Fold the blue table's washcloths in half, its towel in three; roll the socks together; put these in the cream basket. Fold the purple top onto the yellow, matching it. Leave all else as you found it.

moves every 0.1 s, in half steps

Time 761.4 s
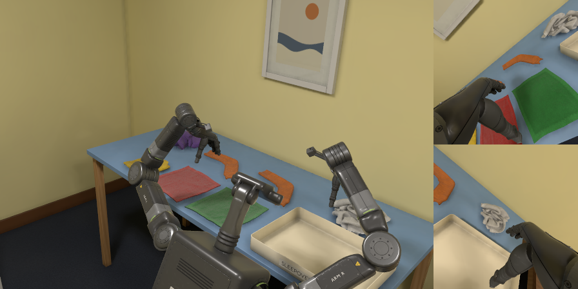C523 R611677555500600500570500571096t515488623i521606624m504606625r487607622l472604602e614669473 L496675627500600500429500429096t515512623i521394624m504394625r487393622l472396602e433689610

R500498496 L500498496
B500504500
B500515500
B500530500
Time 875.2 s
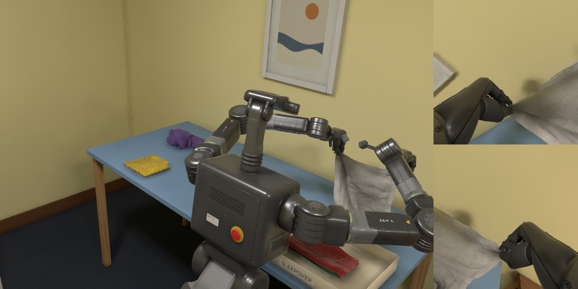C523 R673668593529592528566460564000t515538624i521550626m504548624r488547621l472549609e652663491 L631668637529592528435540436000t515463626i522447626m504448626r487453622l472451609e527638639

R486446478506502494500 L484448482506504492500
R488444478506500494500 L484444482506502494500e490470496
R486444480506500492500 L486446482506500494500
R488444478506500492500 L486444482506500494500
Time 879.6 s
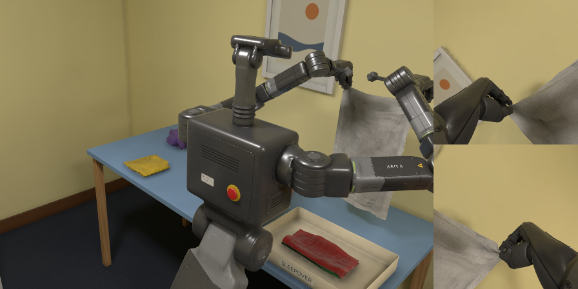C523 R668597581541582540559443557000t515538624i521550626m504548624r488547621l472549609e645612481 L624597627542582540441558444000t515462625i522447626m504448626r487453622l472451609e533616628

hold
hold
hold
hold
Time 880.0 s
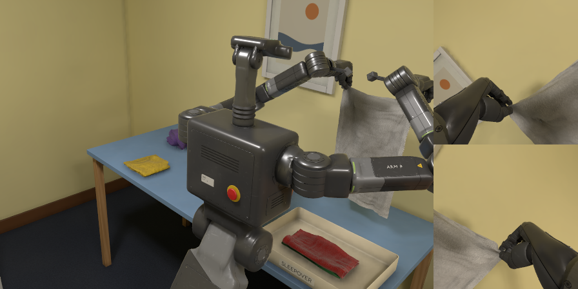C523 R668596581541582540559443557000t515538624i521550626m504548624r488547621l472549609e645612481 L624596627542581540441558444000t515462625i522447626m504448626r487453622l472451609e533616628

hold
hold
hold
hold
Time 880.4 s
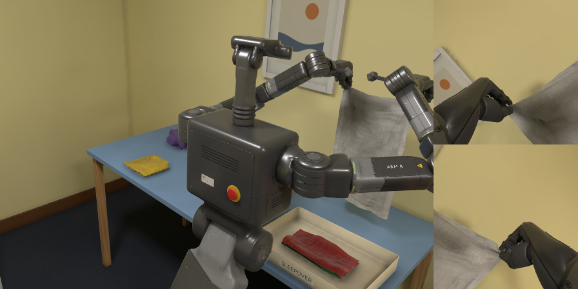C523 R668596581541582540559443557000t515538624i521550626m504548624r488547621l472549609e645612481 L624596627542581540441558444000t515462625i522447626m504448626r487453622l472451609e533616628

hold
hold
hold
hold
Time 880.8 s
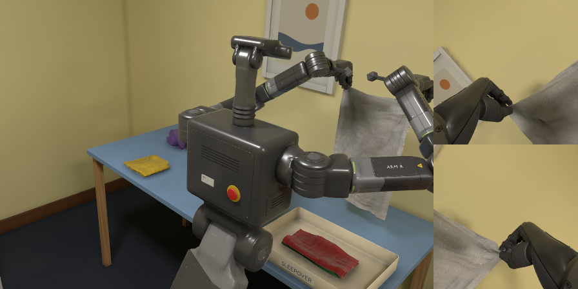C523 R668596581541582540559443557000t515538624i521550626m504548624r488547621l472549609e645612481 L624596627542581540441558444000t515462625i522447626m504448626r487453622l472451609e533616628

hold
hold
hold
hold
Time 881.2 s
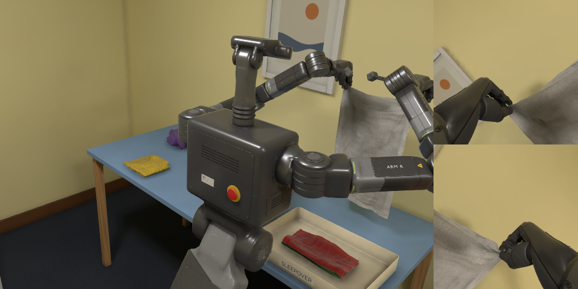C523 R668596581541582540559443557000t515538624i521550626m504548624r488547621l472549609e645612481 L624596627542581540441558444000t515462625i522447626m504448626r487453622l472451609e533616628

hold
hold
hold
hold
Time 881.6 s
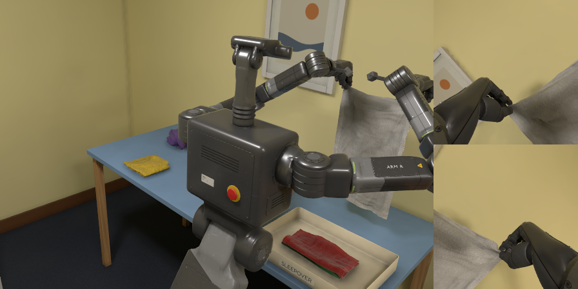C523 R668596581541582540559443557000t515538624i521550626m504548624r488547621l472549609e645612481 L624596627542581540441558444000t515462625i522447626m504448626r487453622l472451609e533616628

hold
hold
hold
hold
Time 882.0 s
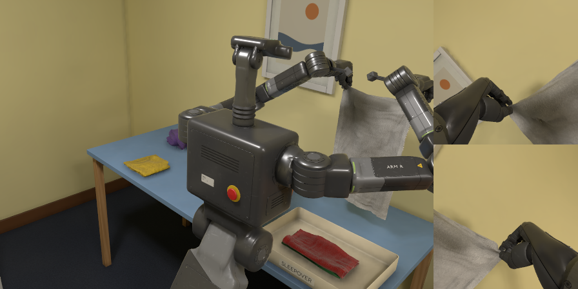C523 R668596581541582540559443557000t515538624i521550626m504548624r488547621l472549609e645612481 L624596627542581540441558444000t515462625i522447626m504448626r487453622l472451609e533616628

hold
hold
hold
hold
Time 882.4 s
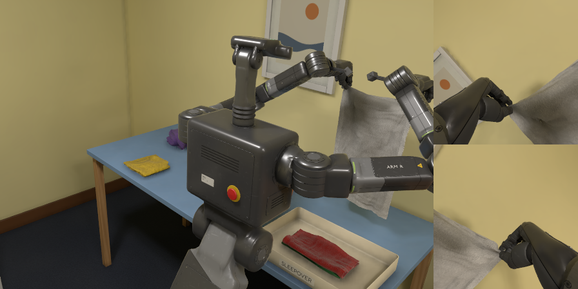C523 R668596581541582540559443557000t515538624i521550626m504548624r488547621l472549609e645612481 L624596627542581540441558444000t515462625i522447626m504448626r487453622l472451609e533616628

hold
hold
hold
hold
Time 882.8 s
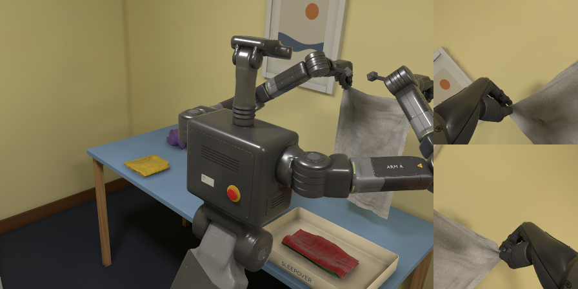C523 R668596581541582540559443557000t515538624i521550626m504548624r488547621l472549609e645612481 L624596627542581540441558444000t515462625i522447626m504448626r487453622l472451609e533616628

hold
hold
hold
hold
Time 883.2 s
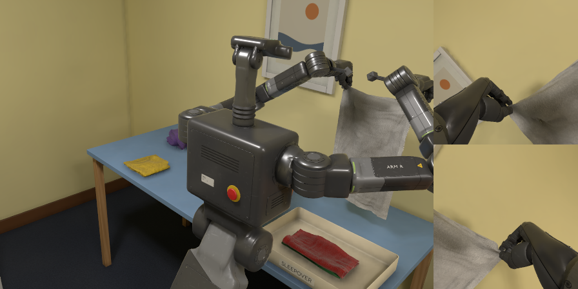C523 R668596581541582540559443557000t515538624i521550626m504548624r488547621l472549609e645612481 L624596627542581540441558444000t515462625i522447626m504448626r487453622l472451609e533616628

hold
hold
R494512492496500502500 L494512494498500504500
R494524486494500506500 L490526490494500506500
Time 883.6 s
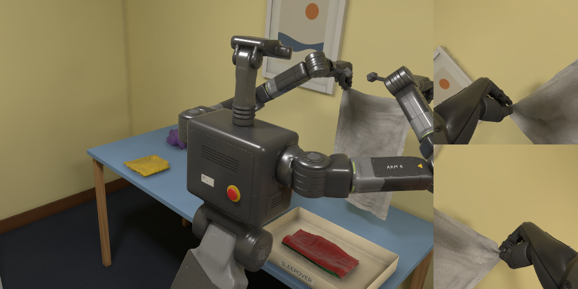C523 R668598581540583539559444558000t515538624i521550626m504548624r488547621l472549609e645612481 L624598626541582539440557443000t515462625i522447626m504448626r487453622l472451609e533616628

R494534484494500508500 L490534488492500508500
R494532484494500508500 L490532488492500508500
R492534484492500506500 L490532488492500508500
R492534484492500506500 L488534488494500508500e498506502
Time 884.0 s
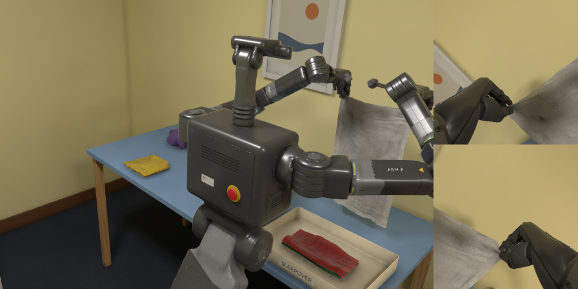C523 R667605577536587535562450560000t515538624i521550626m504548624r488547621l472549609e645614478 L623605624536587534438550440000t515462625i522447626m504448626r487453622l472451609e534620628

R492532484492500506500 L488532488494500508500e490494508
R492532484492500508500 L488532488492500508500e490486508
R494532484492500508500 L490532488492498508500e486486510
R494532486494502506500 L490530488492500506500e494494504
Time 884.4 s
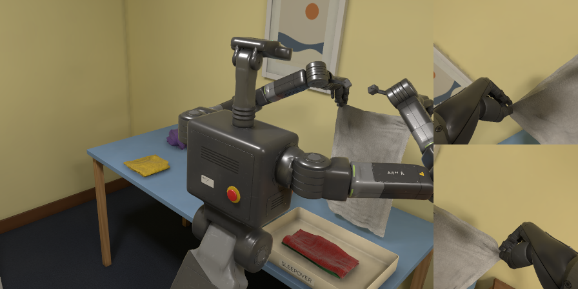C523 R666613574532590530565456563000t515538624i521550626m504548624r488547621l472549609e645616475 L621613621531590531435544437000t515462626i522447626m504448626r487453622l472451609e532618629

R494520490496500504500 L492518494496500504500
L494506498
hold
hold
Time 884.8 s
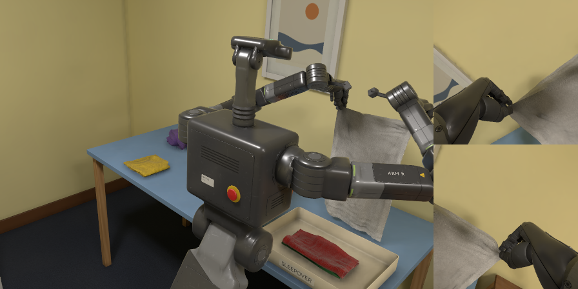C523 R666615573530591529565458563000t515538624i521550626m504548624r488547621l472549609e645617473 L620615620530591529435542437000t515462626i522447626m504448626r487453622l472451609e531618630

hold
B493499500
B480497499
B466494498
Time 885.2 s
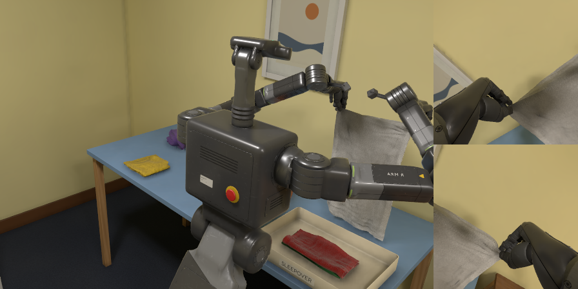C523 R664616570530591529565459563000t515538624i521550626m504548624r488547621l472549609e643617470 L619616618530591529434541437000t515462626i522447626m504448626r487453622l472451609e529618627

B454492497
L488490486 B446491496
B442491496
B444491497
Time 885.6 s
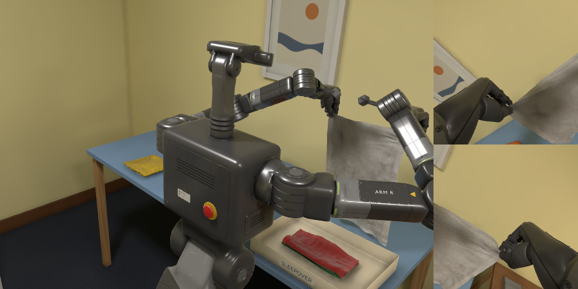C523 R649614545531590529566457562000t515538624i521550626m504548624r488547621l472549609e629617449 L604614593531590529434543438000t515462626i522447626m504448626r487453622l472451609e517618608

B450492497
B460493497
B472495498
B486498500
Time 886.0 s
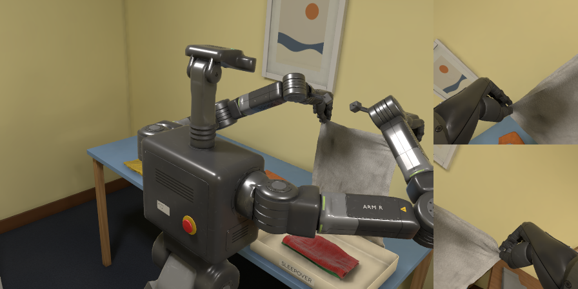C523 R639614532531590529566457562000t515538624i521550626m504548624r488547621l472549609e618617435 L595614580531591529434543438000t515462626i522447626m504448626r487453622l472451609e507618593

hold
hold
hold
hold
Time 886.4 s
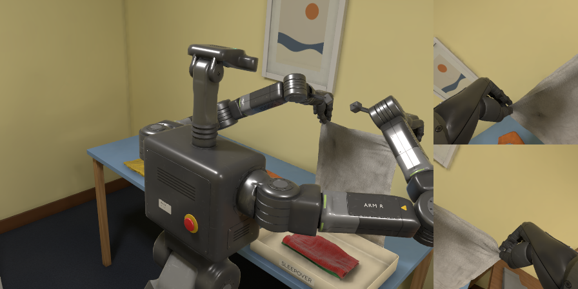C523 R641615534531591528566458562000t515538624i521550626m504548624r488547621l472549609e618617434 L596615582530591529433542438000t515462626i522447626m504448626r487453622l472451609e506618592

hold
hold
hold
hold
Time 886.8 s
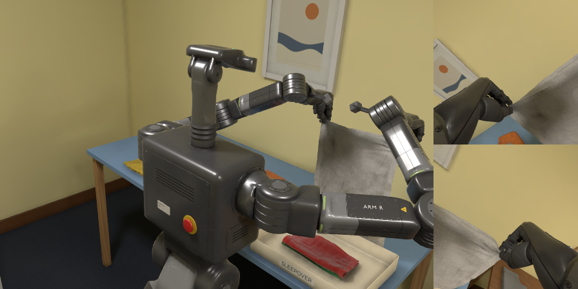C523 R640614532531591529566458562000t515538624i521550626m504548624r488547621l472549609e617617434 L596614581531591529433542438000t515462626i522447626m504448626r487453622l472451609e507618592

hold
R498498502
hold
hold
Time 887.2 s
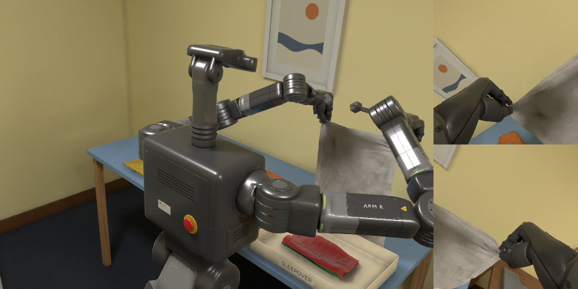C523 R640615533531591529566458562000t515538624i521550626m504548624r488547621l472549609e617617434 L596615581531591529433542438000t515462626i522447626m504448626r487453622l472451609e507618592

R484496508 L484496508
R474496522 L474496520
R468496528 L466496528
R468496526 L466498526500498500500
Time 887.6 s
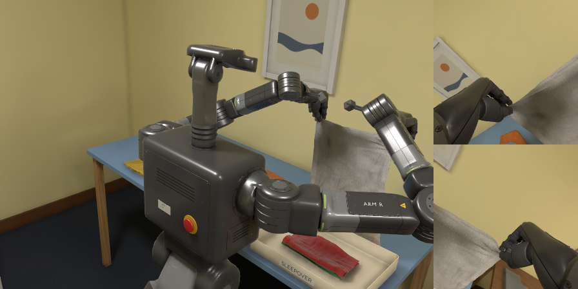C523 R636614537531591529566458562000t515538624i521550626m504548624r488547621l472549609e618616438 L591614585531591529434542438000t515462626i522447626m504448626r487453622l472451609e503619595

R472496518500498500500 L470498518
R478496512 L474496510
R484496504 L480496502
R486496500 L482498498
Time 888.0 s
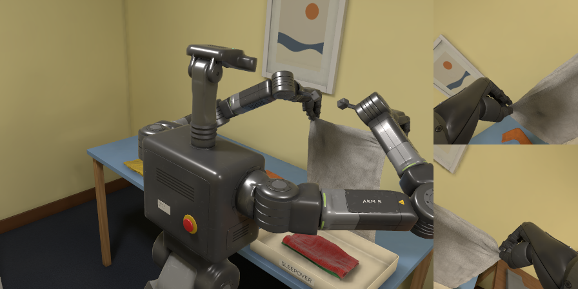C523 R633614539530591529566458562000t515538624i521550626m504548624r488547621l472549609e618616440 L587614587530591529434542438000t515462626i522447626m504448626r487453622l472451609e500620597

R484498496 L482498494
R482500492 L482500490
R480502484 L478502484
R476502480 L476502480
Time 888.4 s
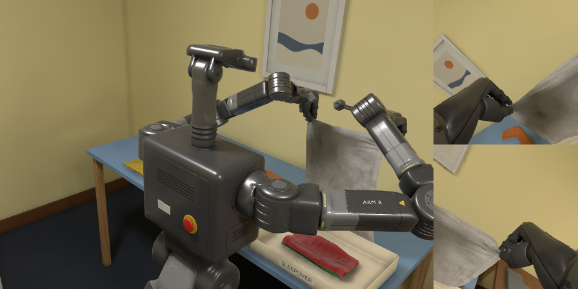C523 R629615537531591529566458563000t515538624i521550626m504548624r488547621l472549609e618616439 L584615584531591529434542438000t515462626i522447626m504448626r487453622l472451609e499621597

R474502476 L474502478
R474502476 L474504478
R480502484 L480502486
L490500494
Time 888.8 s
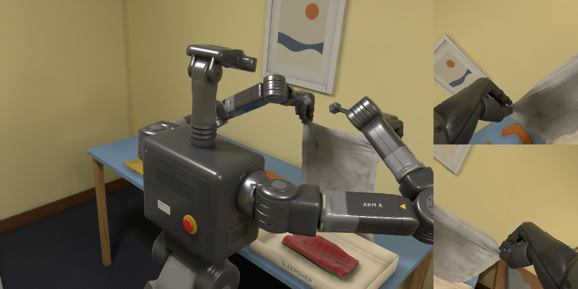C523 R626616533531591529566458562000t515538624i521550626m504548624r488547621l472549609e618616436 L580616581531591529434542438000t515462626i522447626m504448626r487453622l472451609e498622598

hold
hold
hold
hold
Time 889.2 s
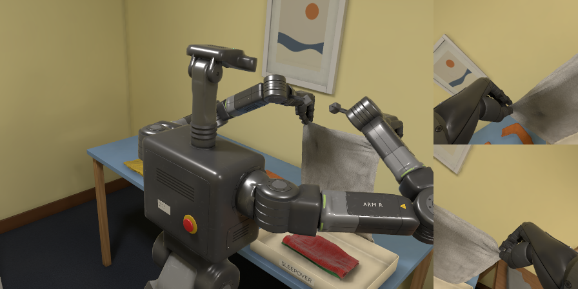C523 R626616533530591529566458563000t515538624i521550626m504548624r488547621l472549609e618616436 L580616581530591529434542438000t515462626i522447626m504448626r487453622l472451609e498622598

hold
hold
hold
hold
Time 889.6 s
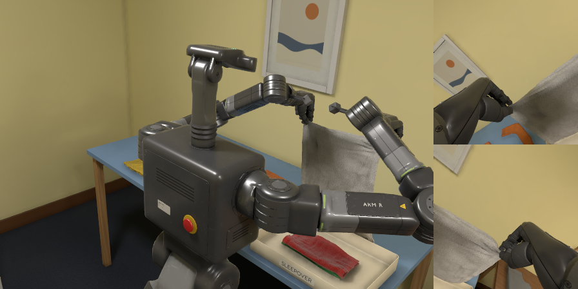C523 R626616533530591529566458563000t515538624i521550626m504548624r488547621l472549609e618616436 L580616581530591529434542438000t515462626i522447626m504448626r487453622l472451609e498622598

hold
hold
hold
hold
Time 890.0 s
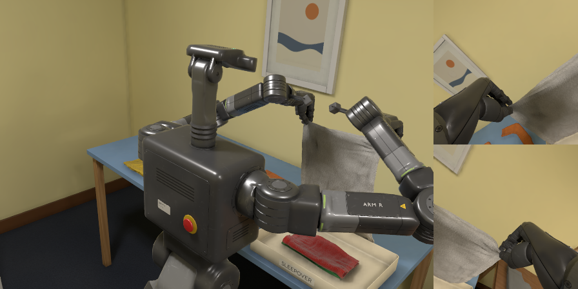C523 R626616533530591529566458563000t515538624i521550626m504548624r488547621l472549609e618616436 L580616581530591529434542438000t515462626i522447626m504448626r487453622l472451609e498622598

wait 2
L494498500
R488498492 L488500492
R480502484498500500500 L480502484498500500500e496496502
R476502478498500502500 L474504480496500502500e492488504
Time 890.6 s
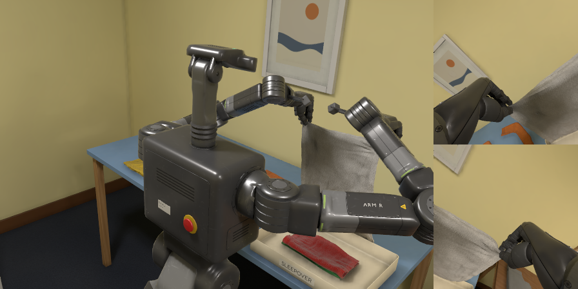C523 R624616532530591529566458563000t515538624i521550626m504548624r488547621l472549609e618616435 L579616579530591529434542437000t515462626i522447626m504448626r487453622l472451609e498622598

R476504480498500502500 L474504480e492484504
R476506480498500502500 L476506482498498502500e494490504
R478508482496500502500 L478506482498500502500e494490504
R478506482 L478506482496500502500e492486504
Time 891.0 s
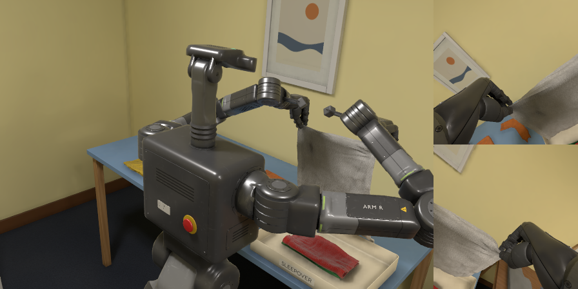C523 R620618528529592527566460563000t515539624i521550626m504548624r488547621l472549609e617616432 L575618575529592527434540437000t515462626i522447626m504448626r487453622l472451609e496619599

R478508482498500502500 L476510482496500504500e492488504
R478508482498500502500 L478508484e494486502
R480512482 L478510482e492488504
R480512484 L480512482e494488502
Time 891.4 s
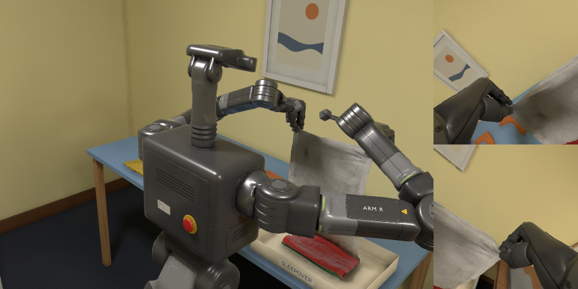C523 R616620524528592526567462564000t515539624i521550626m504548624r488547621l472549609e617617430 L571620572528593526433538436000t515462626i522447626m504448626r487453622l472451609e495617599

R480512484 L480514484e490488504
R480514484 L480516486e492488502
R480516484 L480516484e490488504
R480520486 L480520484e494494502
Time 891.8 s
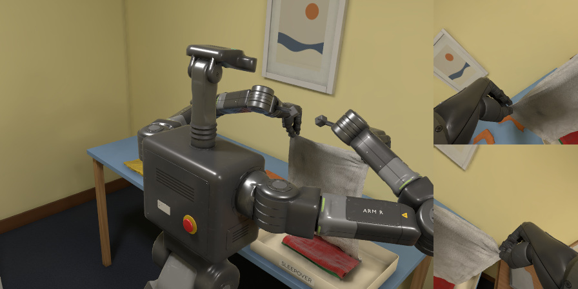C523 R613624521528592526567462564000t515539624i521550626m504548624r488547621l472549609e616618427 L568624568527593526433538436000t515462626i522447626m504448626r487453622l472451609e493615600

R482518486 L480516486e494494502
R482522486 L482522486e492490504
R484520486 L484520488e488478504
R488510492 L488512492
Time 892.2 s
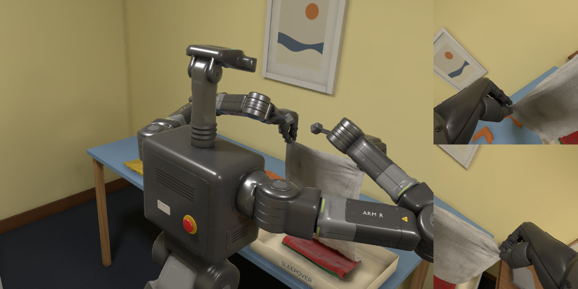C523 R610628518528592526567462564000t515539624i521550626m504548624r488547621l472549609e615619424 L565628566528593526433538436000t515462626i522447626m504448626r487453622l472451609e491612601

hold
R496500500
hold
hold
